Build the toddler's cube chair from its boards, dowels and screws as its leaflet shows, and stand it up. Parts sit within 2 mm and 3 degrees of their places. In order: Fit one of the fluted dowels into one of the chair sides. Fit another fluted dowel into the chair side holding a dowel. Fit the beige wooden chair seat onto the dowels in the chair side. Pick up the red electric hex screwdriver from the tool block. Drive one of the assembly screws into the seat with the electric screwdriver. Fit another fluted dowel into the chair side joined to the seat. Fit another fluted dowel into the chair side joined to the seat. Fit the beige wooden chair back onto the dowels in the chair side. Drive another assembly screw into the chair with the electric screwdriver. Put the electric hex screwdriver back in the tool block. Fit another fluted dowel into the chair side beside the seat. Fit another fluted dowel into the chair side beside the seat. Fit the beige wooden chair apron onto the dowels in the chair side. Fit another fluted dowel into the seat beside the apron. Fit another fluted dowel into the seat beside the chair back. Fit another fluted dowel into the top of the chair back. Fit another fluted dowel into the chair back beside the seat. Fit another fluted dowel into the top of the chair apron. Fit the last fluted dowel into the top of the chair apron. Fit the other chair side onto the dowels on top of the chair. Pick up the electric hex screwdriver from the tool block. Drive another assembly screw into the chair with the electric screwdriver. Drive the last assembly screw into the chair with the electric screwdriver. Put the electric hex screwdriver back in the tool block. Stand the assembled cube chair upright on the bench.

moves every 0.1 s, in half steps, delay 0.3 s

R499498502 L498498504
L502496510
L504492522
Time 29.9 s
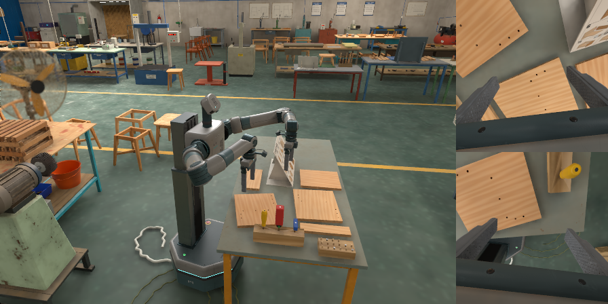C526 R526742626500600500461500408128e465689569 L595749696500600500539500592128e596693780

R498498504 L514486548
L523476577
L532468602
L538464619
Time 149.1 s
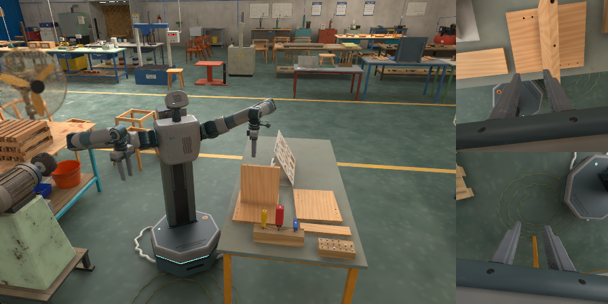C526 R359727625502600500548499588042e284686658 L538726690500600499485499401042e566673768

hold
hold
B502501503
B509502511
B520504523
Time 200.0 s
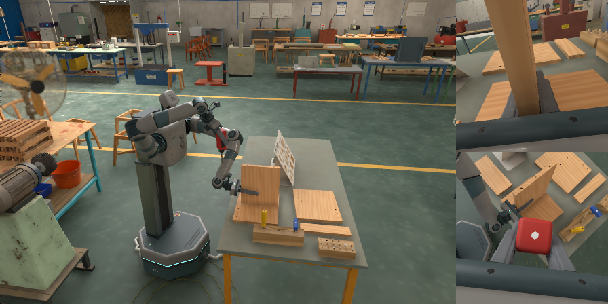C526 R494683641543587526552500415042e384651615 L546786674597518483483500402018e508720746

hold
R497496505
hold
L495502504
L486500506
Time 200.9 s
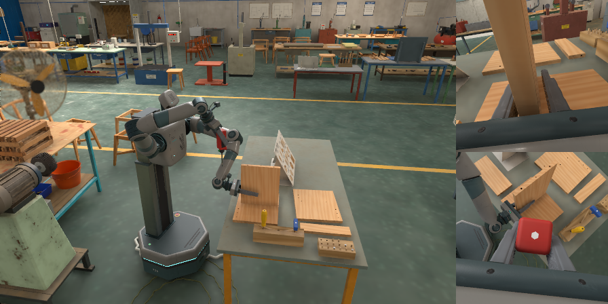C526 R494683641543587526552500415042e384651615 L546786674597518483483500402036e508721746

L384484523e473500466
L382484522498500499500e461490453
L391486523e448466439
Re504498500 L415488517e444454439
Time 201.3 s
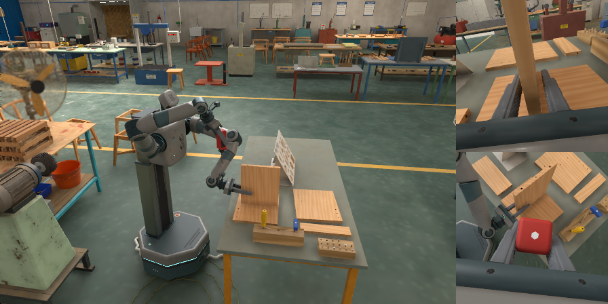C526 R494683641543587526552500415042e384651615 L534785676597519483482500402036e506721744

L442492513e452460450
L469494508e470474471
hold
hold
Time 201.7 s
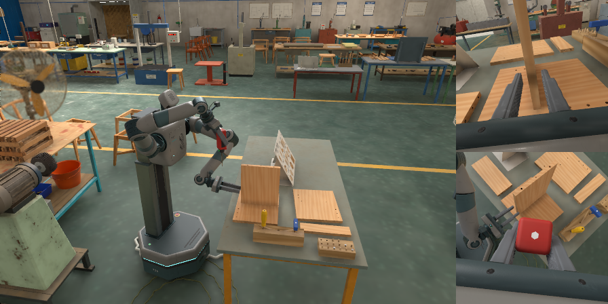C526 R494683641543587526552500415042e384651615 L516783679597518482481499402036e499716735

hold
hold
hold
hold
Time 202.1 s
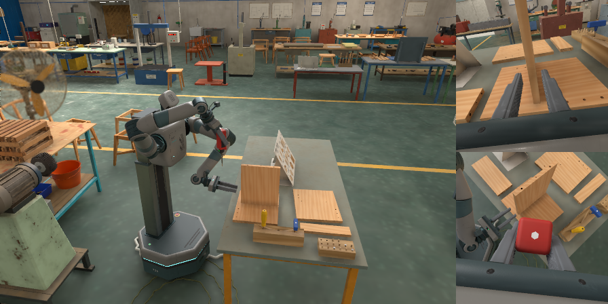C526 R494683641543587526552500415042e385651616 L512783680597518482482500402036e495713731

hold
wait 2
R498494504e502496496 L496496503e498498499
R498488504e502490496 L496488503
R498478504e502480496 L497478501e498482499
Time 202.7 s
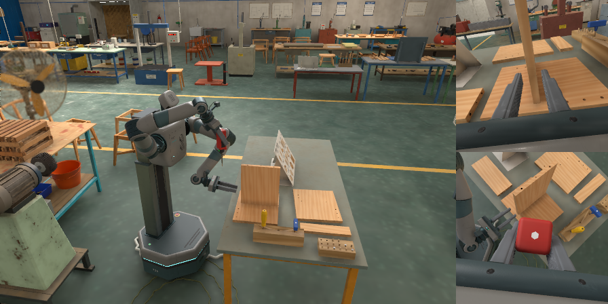C526 R494683641543587526552500415042e384651616 L512783680597518483482500402036e495713731

R496466503e503472499 L499468502e500472500
R498454504e504462500 L499458502e502460501
R498444504e504454500 L500446504e502450501
R497434505e506446501 L498436504e502442501
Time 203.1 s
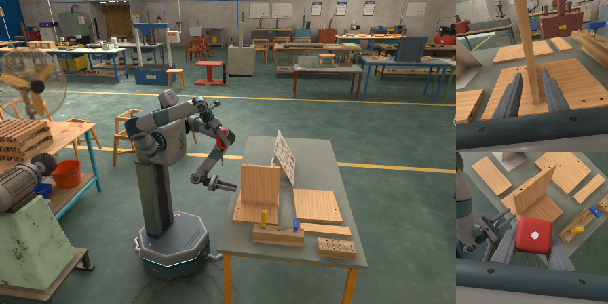C526 R494681641543587526552500414042e384650615 L511781680597518483482500402036e495712731

R498430504e505442503 L498430504e503438504
R498434504e505444503 L499436502e502442501
R498440504e504448500 L499442502e500446500
R498444504e503450499 L499446502e500448500
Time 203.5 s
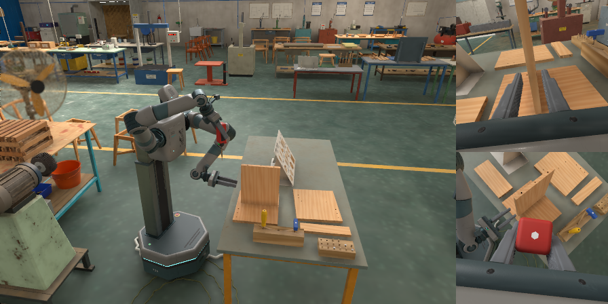C526 R494672641543587526552500415042e384642615 L512772680597518483482500402036e495704731

R498442504e503450499 L499446502e500448500
R498444504e503450499 L498448504e500450500
R498442504e504450500 L498446504e500448500
R498444504e504450500 L498446504e500450500
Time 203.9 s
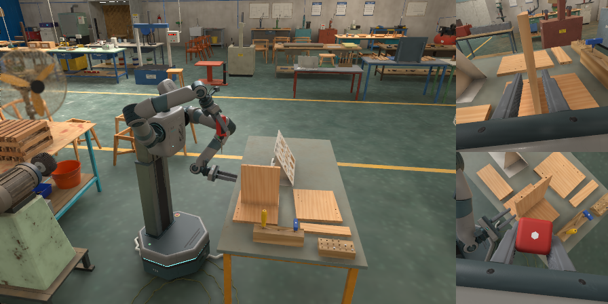C526 R494662641543587526552500415042e385632616 L512762680597518483482500402036e495694731

R498446504e504452497 L498448504e500450500
R498444504e504450497 L498446504e500448500
R498442504e504448497 L498444504e500446500
R498440504e504446500 L499442502e500444500
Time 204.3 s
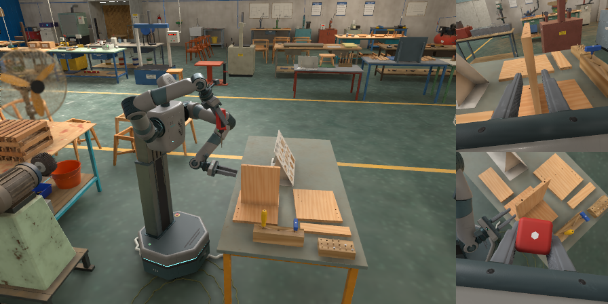C526 R494653641543587526552500415042e385623616 L512753680597518483482500402036e495685731

R497442505e503448499 L498444504e500448500
R497444505e503448499 L498446504e500448500
R497442505e504448500 L498442504e500446500
R498442504e504448500 L501444503e500446500
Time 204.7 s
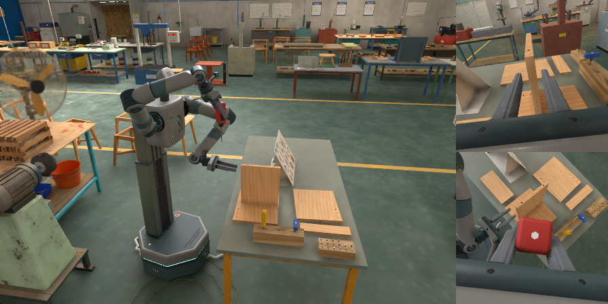C526 R494644641543587526552500415042e385614616 L512744680597518483482500402036e495675731

R498442504e505450498 L499446502e500448500
R498442504e505448498 L498444504e500448500
R498442504e504448497 L498444504e500448500
R498440504e503446499 L498442504e500446500
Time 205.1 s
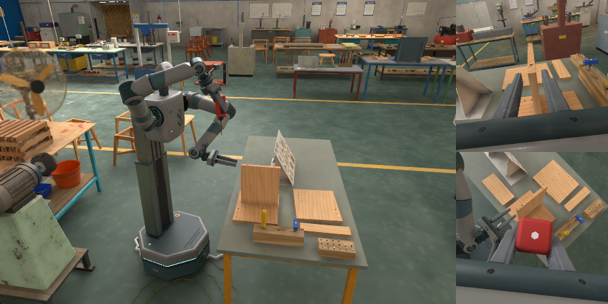C526 R494635641543587526552500415042e384605616 L512734680597518483482500402036e495666731

R497442505e503446499 L498444504e500446500
R497446505e504448497 L498448504e500450500
R497456505e502454496 L498458504e498458499
R498468504e503468495 L498470504e498470499
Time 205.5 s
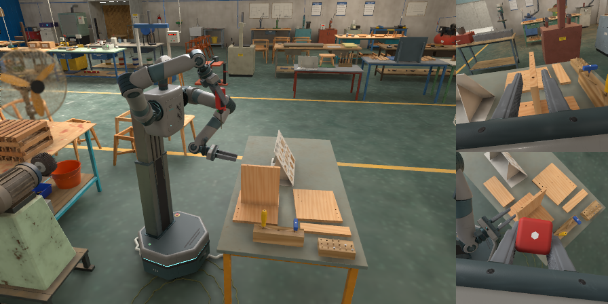C526 R494625641543587526552500415042e384596616 L512725680597518483482500402036e495657731

R498480504e504484497 L499480502
Re504494500
hold
hold
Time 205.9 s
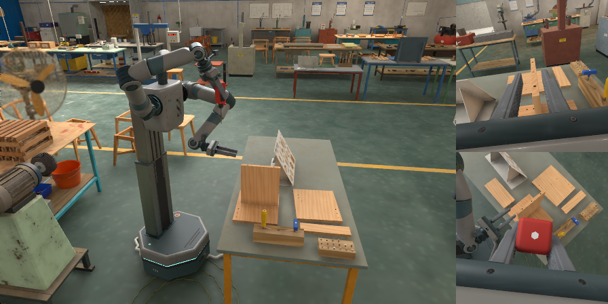C526 R494619641543587526552500414042e384587615 L511719680597518483482500402036e495649731

hold
hold
B501499499
L498498504 B504496498
B507492496
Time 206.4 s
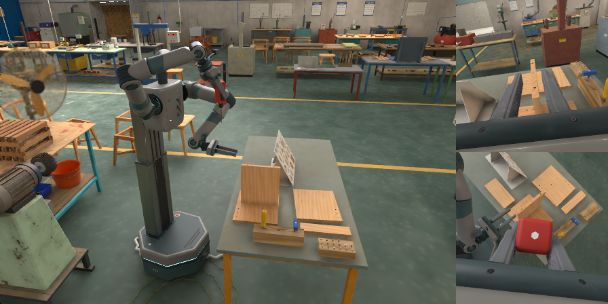C526 R494618641543587526552500414042e384586615 L512718679597518483482500402036e495648731

B511487494
B515482492
B519478490
B522475488
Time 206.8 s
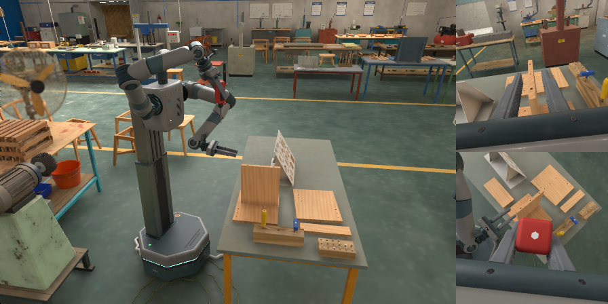C526 R494618638543587525551500414042e384586613 L512718676597518482481499402036e495648728

B526471487
B529467485
B531463483
B534460481
